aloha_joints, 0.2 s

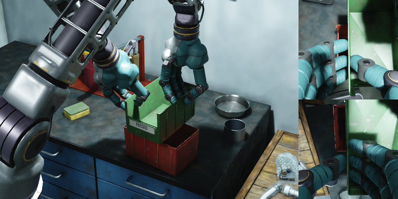R joints 6 36 -4 90 -22 52 -74, 731 -340 1120, 1 0 -100, 20 98 1, 0, tips 0 -15 231, 37 11 234, 0 11 234, -37 12 234. L joints -65 50 -37 116 -18 5 135, 660 -177 1113, 50 -11 -86, -20 -98 1, 0, tips 0 16 231, 37 -11 234, 0 -10 234, -37 -9 234. Torso joints 230. Camera -674 -873 1985, 78 37 -50, 42 -91 -1
[-1.142, 0.876, -0.641, 2.022, -0.322, 0.089, 2.353, 0.00, 0.000, 0.016, 0.231, 0.037, -0.011, 0.234, 0.000, -0.010, 0.234, -0.037, -0.009, 0.234, 0.099, 0.622, -0.061, 1.571, -0.391, 0.915, -1.289, 0.00, 0.000, -0.015, 0.231, 0.037, 0.011, 0.234, 0.000, 0.011, 0.234, -0.037, 0.012, 0.234, 0.230]

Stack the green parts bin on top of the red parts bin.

[-1.149, 0.901, -0.650, 2.023, -0.316, 0.071, 2.356, 0.00, 0.000, 0.005, 0.226, 0.037, -0.005, 0.232, 0.000, -0.005, 0.232, -0.037, -0.006, 0.232, 0.108, 0.632, -0.060, 1.579, -0.390, 0.889, -1.291, 0.00, 0.000, -0.003, 0.226, 0.037, 0.006, 0.232, 0.000, 0.006, 0.232, -0.037, 0.005, 0.231, 0.230]
